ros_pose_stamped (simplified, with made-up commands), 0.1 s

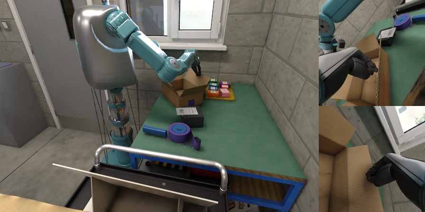R 552 -172 995, 34 -3 -94, 66 72 22, 0, tips 14 43 122, 23 51 126, 4 47 123. L 325 -131 988, 1 -1 -100, -51 86 -1, 0, tips 13 -54 117, 22 -44 123, 2 -48 124. Base. Camera -185 -1107 1409, 37 79 -49, 90 -44 -3
right_pose: {position: {x: 0.5518, y: -0.1722, z: 0.9946}, orientation: {x: 0.373, y: 0.912, z: 0.053, w: 0.166}}
right_gripper: {position: 0.0000}
right_thumb: {thumb_x: 0.0142, thumb_y: 0.0429, thumb_z: 0.1218}
right_index: {index_x: 0.0227, index_y: 0.0511, index_z: 0.1259}
right_middle: {middle_x: 0.0037, middle_y: 0.0466, middle_z: 0.1234}
left_pose: {position: {x: 0.3251, y: -0.1307, z: 0.9878}, orientation: {x: -0.264, y: 0.965, z: -0.004, w: 0.003}}
left_gripper: {position: 0.0000}
left_thumb: {thumb_x: 0.0133, thumb_y: -0.0538, thumb_z: 0.1170}
left_index: {index_x: 0.0218, index_y: -0.0444, index_z: 0.1228}
left_middle: {middle_x: 0.0024, middle_y: -0.0482, middle_z: 0.1240}
base: {forward: 0.0000, left: 0.0000, turn_left: 0.000}

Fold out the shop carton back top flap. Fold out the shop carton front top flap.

right_pose: {position: {x: 0.5835, y: -0.1764, z: 0.9784}, orientation: {x: 0.374, y: 0.910, z: 0.053, w: 0.168}}
right_thumb: {thumb_x: 0.0139, thumb_y: 0.0413, thumb_z: 0.1217}
right_index: {index_x: 0.0223, index_y: 0.0502, index_z: 0.1259}
right_middle: {middle_x: 0.0029, middle_y: 0.0509, middle_z: 0.1256}
left_pose: {position: {x: 0.2980, y: -0.1274, z: 0.9579}, orientation: {x: -0.264, y: 0.965, z: 0.000, w: 0.000}}
left_thumb: {thumb_x: 0.0180, thumb_y: -0.0726, thumb_z: 0.1061}
left_index: {index_x: 0.0196, index_y: -0.0282, index_z: 0.1132}
left_middle: {middle_x: 0.0049, middle_y: -0.0382, middle_z: 0.1185}
